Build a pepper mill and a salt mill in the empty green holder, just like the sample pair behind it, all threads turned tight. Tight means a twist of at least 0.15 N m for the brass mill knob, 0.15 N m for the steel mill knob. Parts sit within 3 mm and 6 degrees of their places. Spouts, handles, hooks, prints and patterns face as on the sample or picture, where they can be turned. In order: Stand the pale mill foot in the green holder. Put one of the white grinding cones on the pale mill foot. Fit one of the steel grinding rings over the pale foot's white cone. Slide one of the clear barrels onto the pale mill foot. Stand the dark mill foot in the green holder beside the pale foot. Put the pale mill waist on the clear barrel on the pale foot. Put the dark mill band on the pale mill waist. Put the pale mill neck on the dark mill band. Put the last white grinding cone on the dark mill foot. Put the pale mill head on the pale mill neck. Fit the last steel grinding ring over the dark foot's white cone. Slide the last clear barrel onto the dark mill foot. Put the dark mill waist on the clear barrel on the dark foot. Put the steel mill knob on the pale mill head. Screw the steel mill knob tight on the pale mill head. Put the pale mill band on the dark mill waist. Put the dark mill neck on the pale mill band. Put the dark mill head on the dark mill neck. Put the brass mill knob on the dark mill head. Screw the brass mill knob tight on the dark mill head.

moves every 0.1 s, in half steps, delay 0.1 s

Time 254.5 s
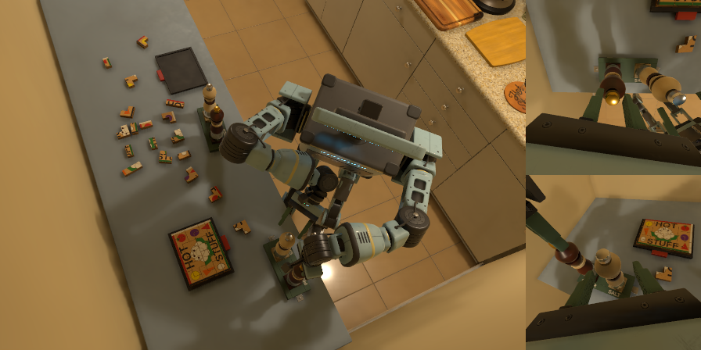C564 R553828350456565438418500558067e506769399 L564824318500600500458499591034e637778341

L500498500500388500500
L500500500500388500500
L502500500500388500500
L500500500500388500500
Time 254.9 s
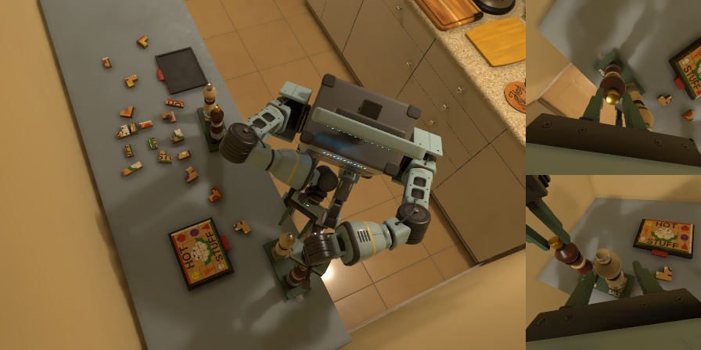C564 R553828350456565438418500558067e506769399 L564824318499600500404499529034e637776343

L500500500500388500500
L500500500500388498500
L500500500500388498500
L500500498500388500500
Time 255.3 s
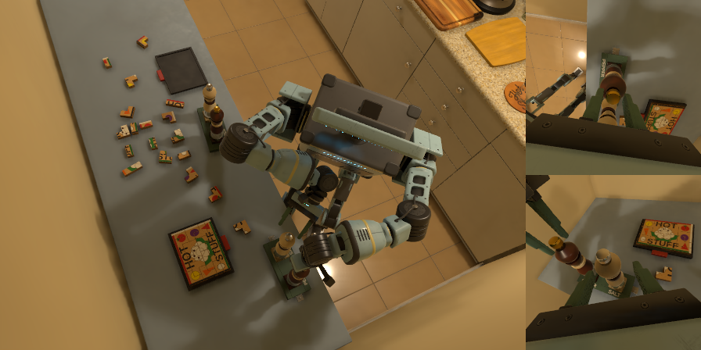C564 R553828350456565438418500558067e506769399 L564824318500600500415500448034e636773344

L500500500500386500500e498480512
L500500500500388500500
L500498500500390500500
L500500500500414500478
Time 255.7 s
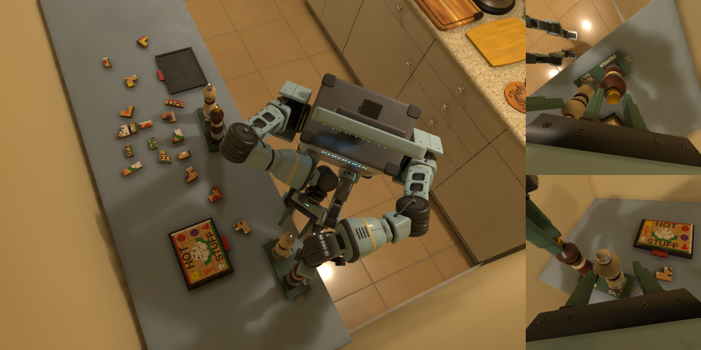C564 R553828350456565438418500558067e506768399 L564824318500600500483500401034e635769347

L500500500500458500500
hold
L502502500500500500500
L500502500500526500500
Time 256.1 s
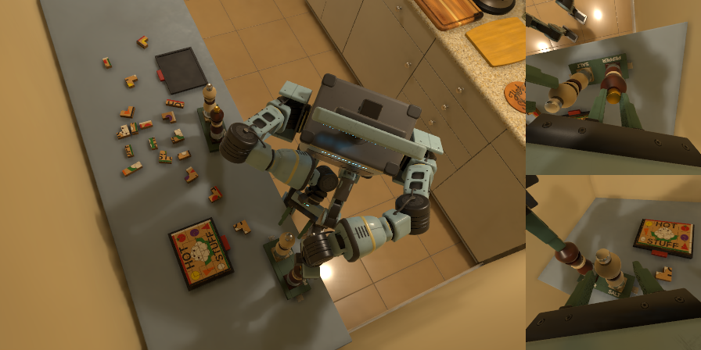C564 R553828350456565438418500558067e506768399 L564824318499600500502500400024e635768347

L500502500500570500500
L500502500500602500500
L500502500500612500500
L500502500500614500500
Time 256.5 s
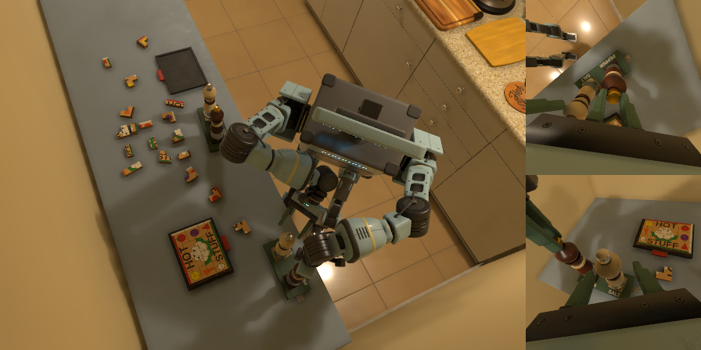C564 R554828350456565438418500558067e506768399 L564824318500600500440500420024e636771345

L500502500500612500500
L500502498500612500500
L500502498500614500500e501512494
L500502500500614500500
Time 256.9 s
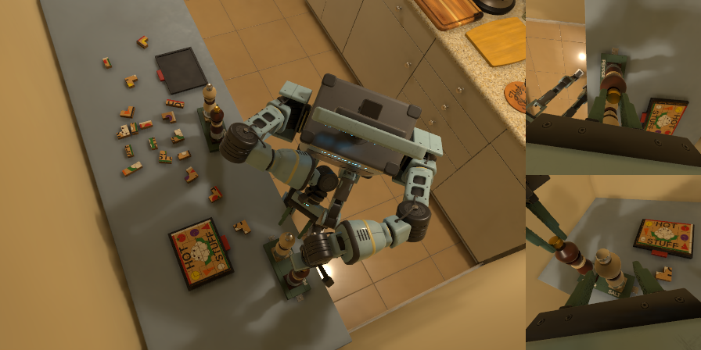C564 R554828350456565438418500558067e506768399 L564824318500600500400500491024e636774343

L500502500500612500500
L500502498500610500500
L498502498500612500500
L498502500500612500500
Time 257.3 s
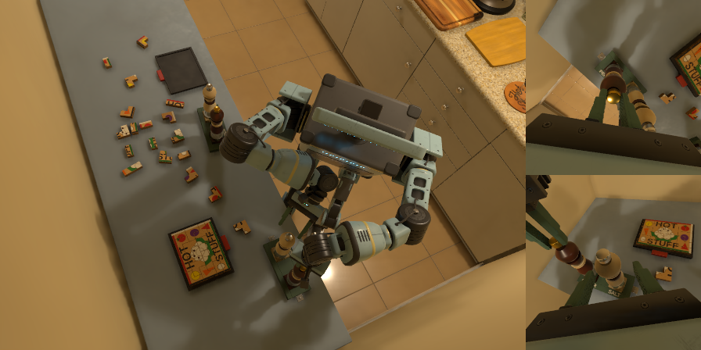C564 R554828350456565438418500558067e506768399 L564824318500600500427500569024e636778342

L500502500500612502500
L500502500500612502500e501508494
L498502500500612500500
L498502500500612500500
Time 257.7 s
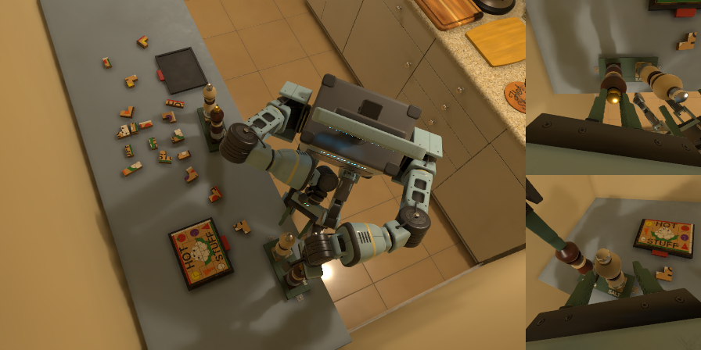C564 R554828350456565438418500558067e506769399 L564824318500600500503500600024e637780341

L498502500500612500500
L498502500500612500500
L498502500500614500500
L498502500500612500500
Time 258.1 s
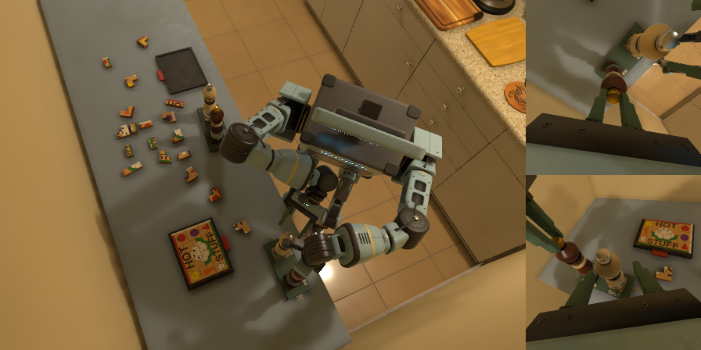C564 R554828350456565438418500558067e506769399 L564824318500600500577500564024e637782340

L498502500500612500500e498506498
L498502500500612500500
L498502500500612500500
L498502500500612500500
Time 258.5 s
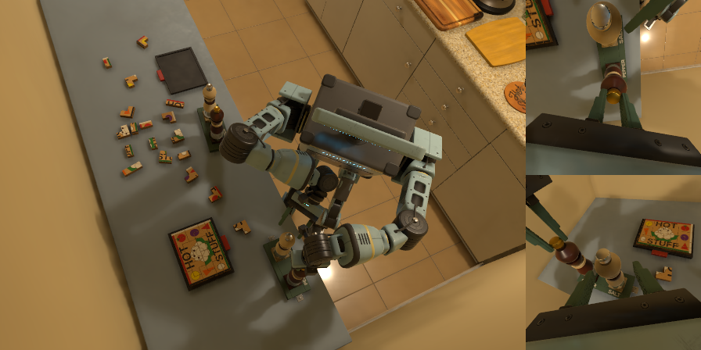C564 R554828350456565438418500558067e506769399 L564824318500600500599500485024e636784339

L498502500500612500500
L500502502500612500500
L500502502500612500500
L500502500500586500500e502498500
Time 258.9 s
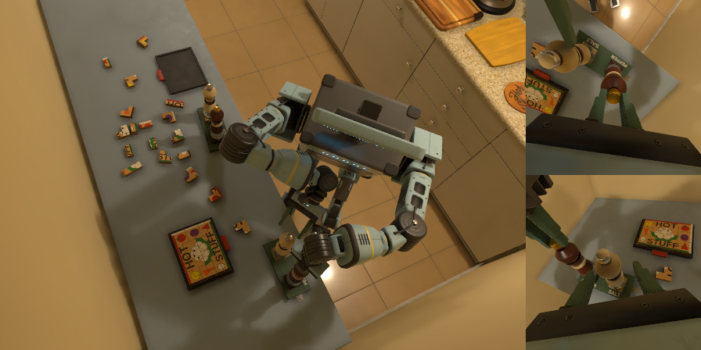C564 R553828350456565438418500558067e506769399 L564824318500600500555500417024e636786339

L500502500502542500500
L500502500500510500500
hold
hold
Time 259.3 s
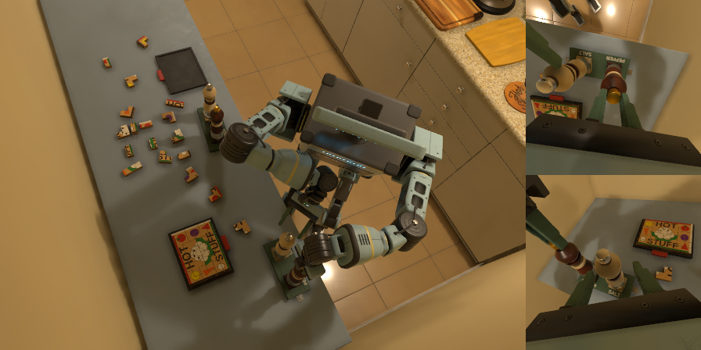C564 R553828350456565438418500558067e506768399 L564824318500600500538500408024e636785339

hold
L500502500500500500510
hold
hold
hold
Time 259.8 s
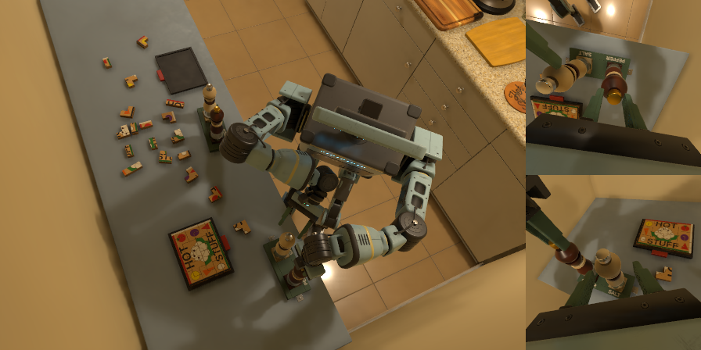C564 R553828350456565438418500558067e506768399 L564825318500600500538500407034e636785339

L500498500500474500500
L500498500500428500500
L500500500500398500500
L500500500500390500500
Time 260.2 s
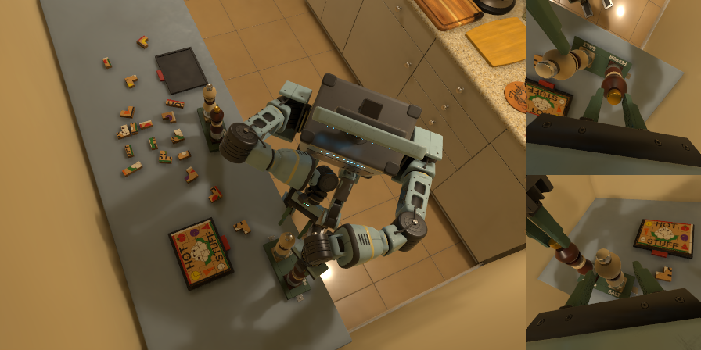C564 R553828350456565438418500558067e506768399 L564824318500600500575500434034e636785339

L500500500500390500500
L500500500500388500500
L500500500500390502500
L500500500500390502500
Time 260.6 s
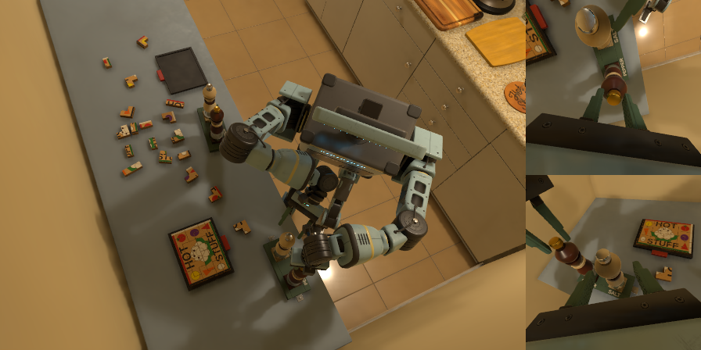C564 R553828350456565438418500558067e506768399 L564824318500600500599500512034e636784339

L500500500500388500500
L500500500500386500500e501482506
L500500500500390500500
L502498500500390500500
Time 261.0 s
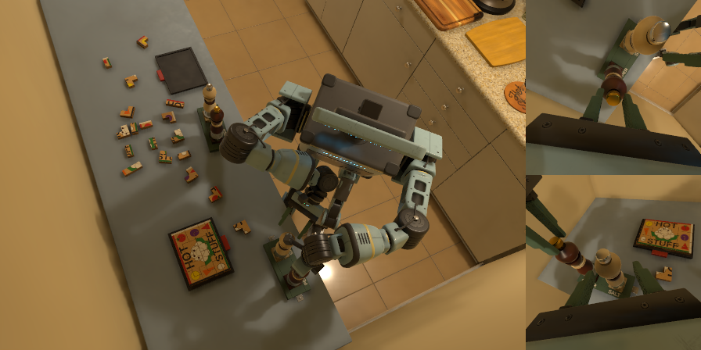C564 R553828350456565438418500558067e506769399 L564825318500600500558500582034e637781340

L500498500500388500500
L500500500500386500500
L500502500500388500500
L500500500500388500500
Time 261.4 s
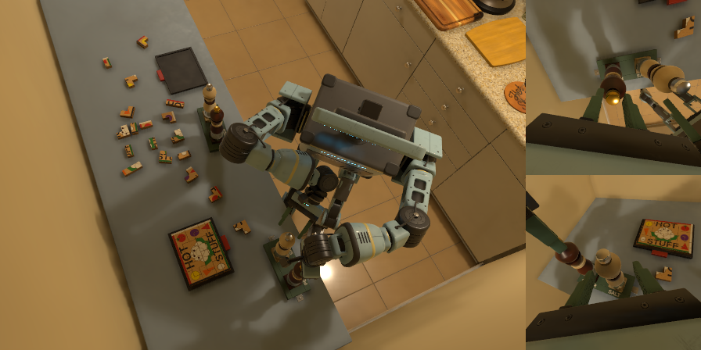C564 R553828350456565438418500558067e506769399 L564824318500600500477500597034e637779341

L500500500500390500500
L500500500500388500500
L500500500500388500500
L500500500500388500500
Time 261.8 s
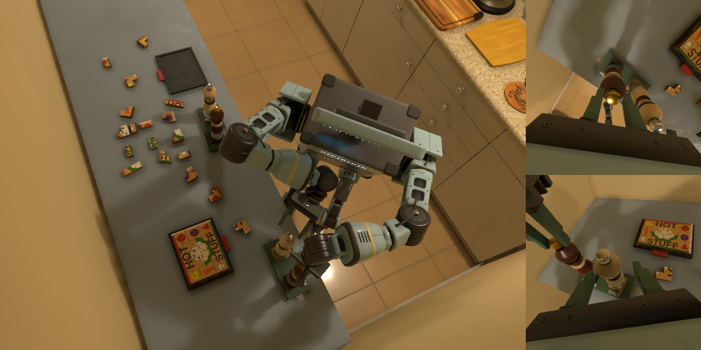C564 R553828350456565438418500558067e506769399 L564824318499600500412499547034e637777342

L502500500500390500500e499480508
L502500500500388500500
L500500500500388500500
L500502500500388500500
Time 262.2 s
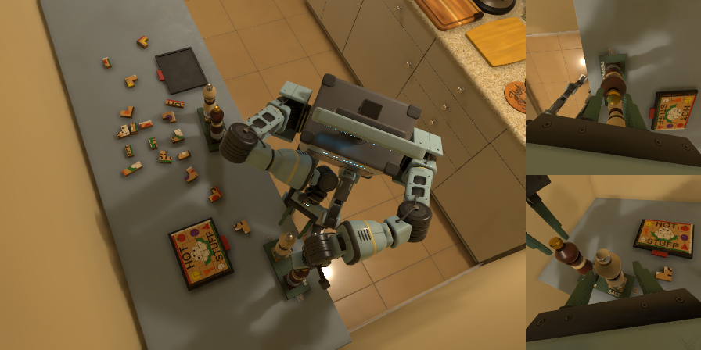C564 R554828350456565438418500558067e506769399 L564824318499600500406499466034e637773344

L500500500500388500500
L500500500500388500500
L500500500500390500500
L502498500500388500500
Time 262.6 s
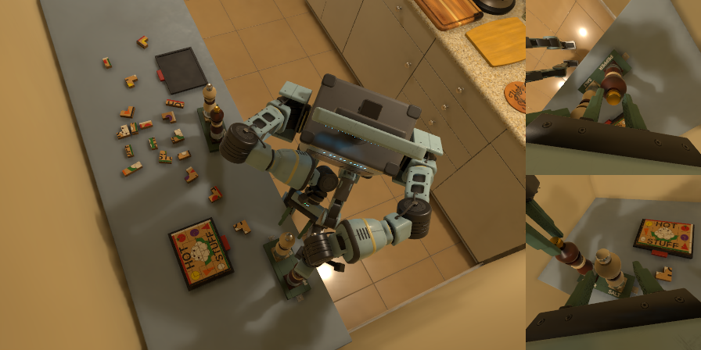C564 R553828350456565438418500558067e506769399 L564824318499600500463500407034e636770345

L502500500500414500478
L500500500500458500500
hold
hold
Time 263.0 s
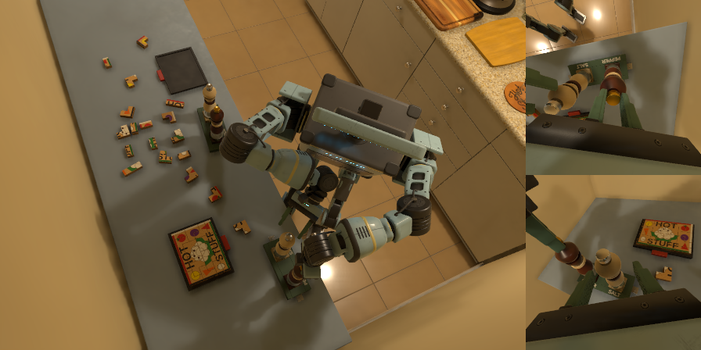C564 R554828350456565438418500558067e506769399 L565824318500600500502500400024e636769346

L500500500500526500500
L500500500500570500500
L500500500502602500500
L500500500502612500500e501512494
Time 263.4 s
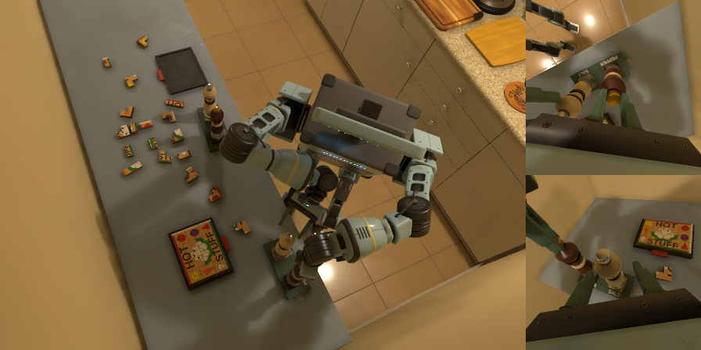C564 R554828350456565438418500558067e506769399 L565824318500600500458500409023e637771345

L500500500500612500500
L500500502500612500500
L500500502500612500500
L500500500500612500500
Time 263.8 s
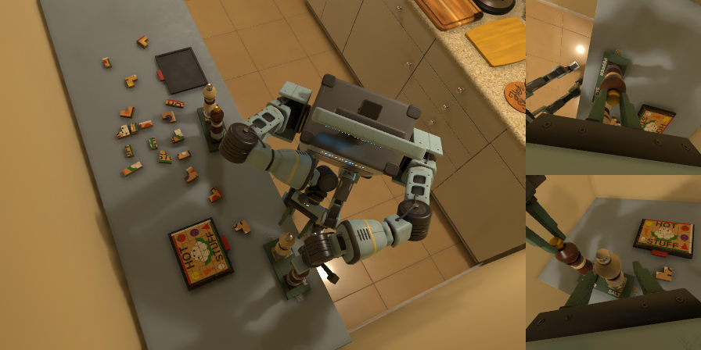C564 R553828350456565438418500558067e506769399 L565824318499600500404499471023e637774343

L500500500500612500500
L500500500500612500500
L500500502500612500500
L500500502500612500500
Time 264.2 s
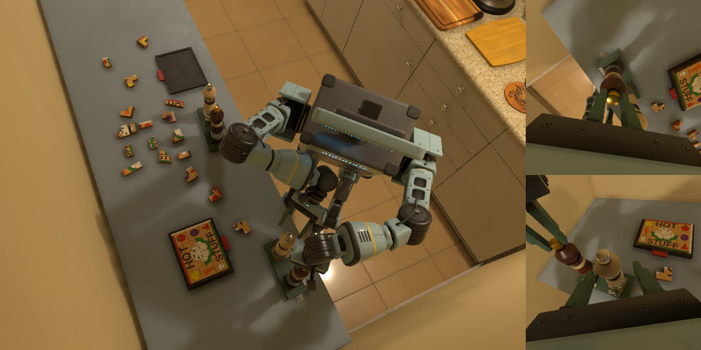C564 R553828350456565438418500558067e506769399 L565824318499600500414499552023e637777342

L500500500500612500500e499508496
L500500500500614500500
L500500500500612500500
L500500500500612500500
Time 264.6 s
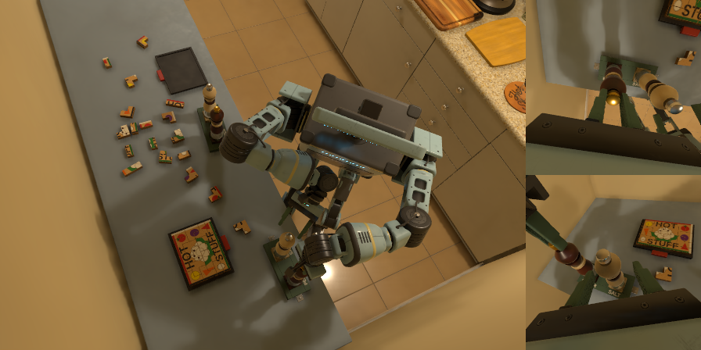C564 R553828350456565438418500558067e506768399 L565825318499600500482500598023e637779341

L500500500500612500500
L500500500500612500500
L500500500500612500500
L500500500500612500500
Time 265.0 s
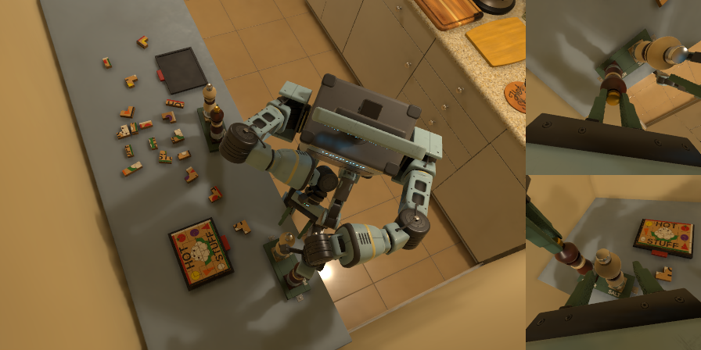C564 R553828350456565438418500558067e506768399 L565825318499600500561500579023e637782340

L500500500500612500500e498504498
L500500500500612500500
L500500500500610500500
L500500500500612500500
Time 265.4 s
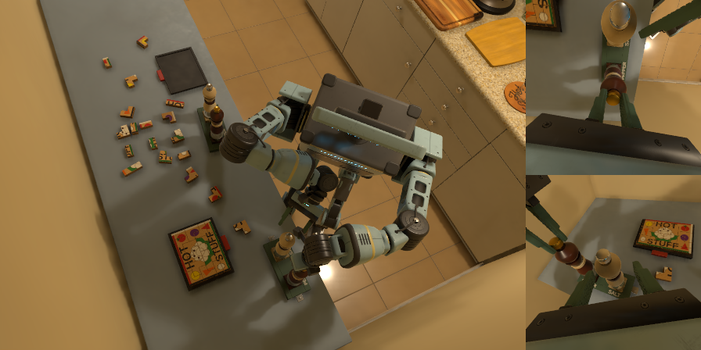C564 R553828350456565438418500558067e506768399 L565825318500600500600500507023e637784339

L500500500500612500500
L500500500500612500500
L500500500500612500500
L500500500500612500500
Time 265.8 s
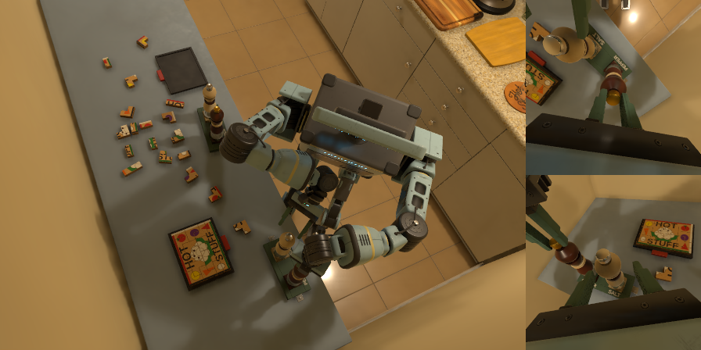C564 R554828350456565438418500558067e506768399 L565825318500600500571500430023e637786339

L498500500500586500500
L498500500500542500500
hold
hold
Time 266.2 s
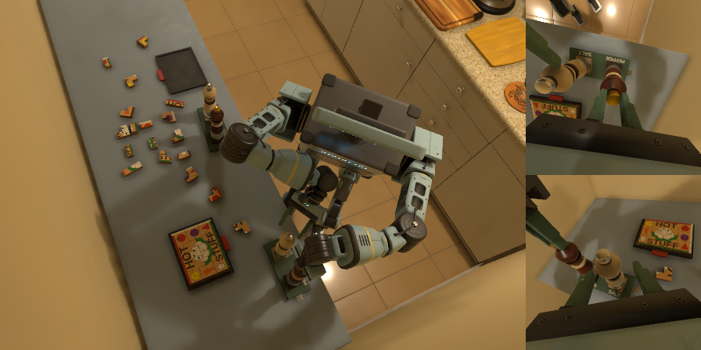C564 R554828350456565438418500558067e506768399 L565825318500600500539500408023e636787339

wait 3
L500502500
hold
hold
L498502500500500500510
hold
hold
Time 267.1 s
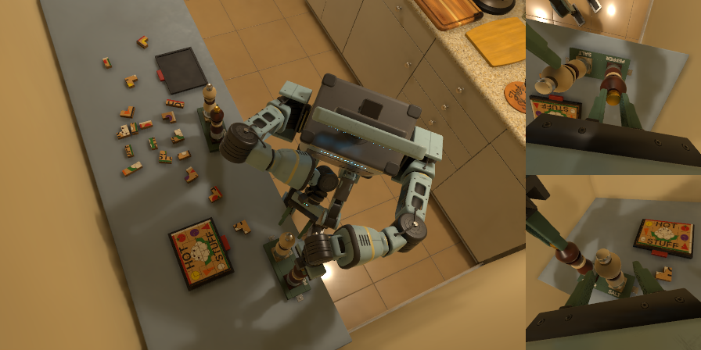C564 R554828350456565438418500558067e506768399 L564825318500600500539500408034e636787339

hold
L502500500500474500500
L502500500500430500500e500488502
L500500500500400500500
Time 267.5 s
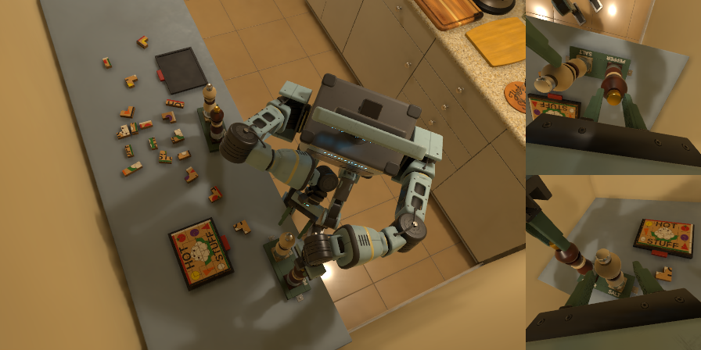C564 R554828350456565438418500558067e506768399 L565825318500600500552500415033e637786339

L500498500500390500500
L500498500500390500500
L500500500500388500500
L500500500500388500500
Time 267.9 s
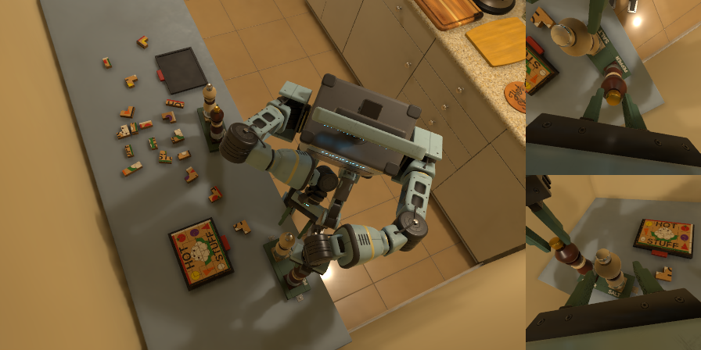C564 R553828350456565438418500558067e506768399 L565825318500600500598500480033e637784339

L500500500500388500500
L500500500500390500500
L500500500500390500500
L500500500498388500500e505488503
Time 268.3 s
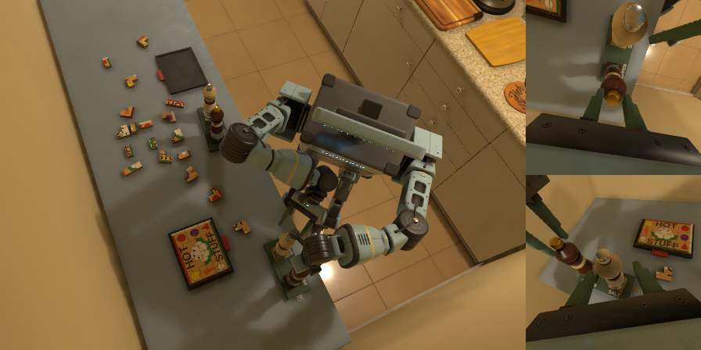C564 R553828350456565438418500558067e506768399 L564825318500600500580500560033e637783340

L500500500498388500500
L500500500500388500500
L500500500500388500500
L500500500500388500500e503482508
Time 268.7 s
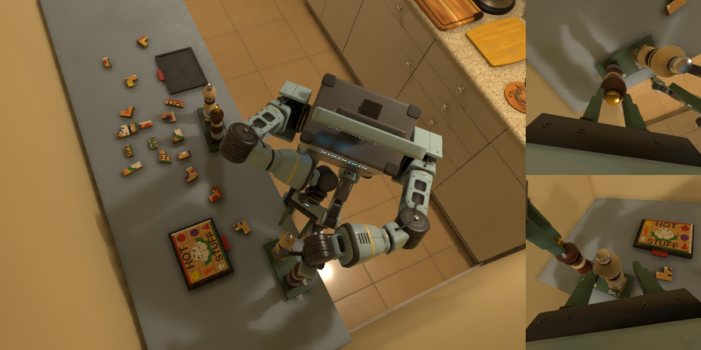C564 R553828350456565438418500558067e506768399 L564825318500600500508500600033e637781340

L500500500500390502500
L500500500500390500500
L500500500500390500500
L500500500500388500500
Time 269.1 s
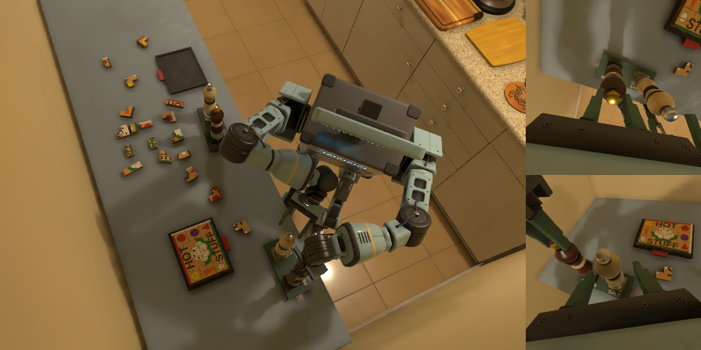C564 R554828350456565438418500558067e506769399 L564825318500600500432500573033e637778342

L500500500500388500500
L500500500500388500500
L500500500500388500500
L500500500500388500500
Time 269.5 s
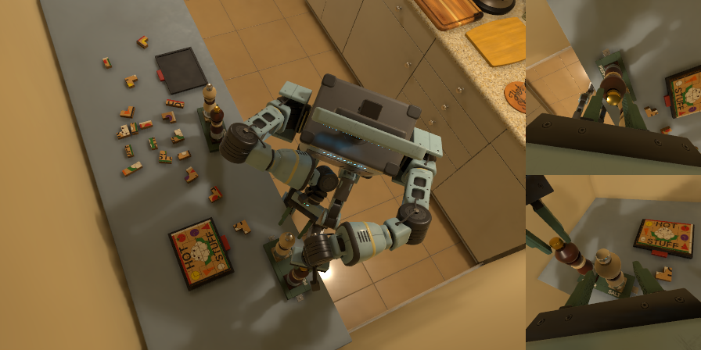C564 R553828350456565438418500558067e506769399 L564825318499600500400499497033e637775343

L500500500500390500500
L500500500500390500500
L500500500500388498500e494482513
L500500500500388500500
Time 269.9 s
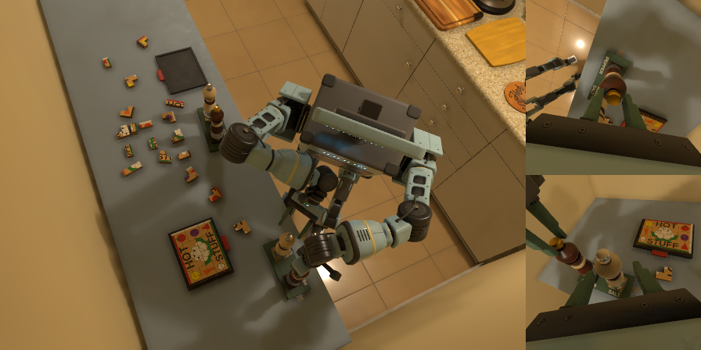C564 R553828350456565438418500558067e506769399 L564825318499600500435500424033e636772345

L500498500500388500500
L502500500500412500478
L500500500500456500500
hold
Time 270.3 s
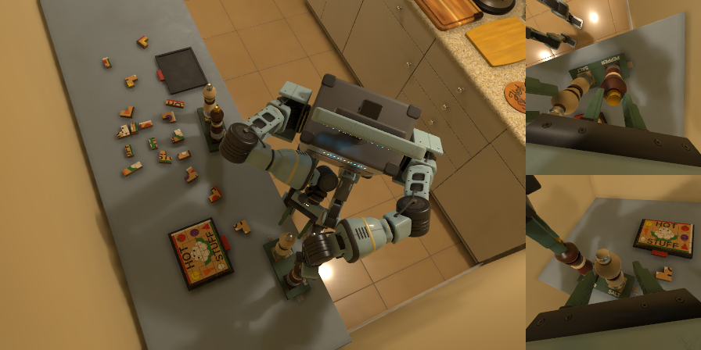C564 R553828350456565438418500558067e506769399 L565825318500600500500500400024e636769346

hold
L500502500
L500506500
L500508500
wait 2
L500508500500548500500
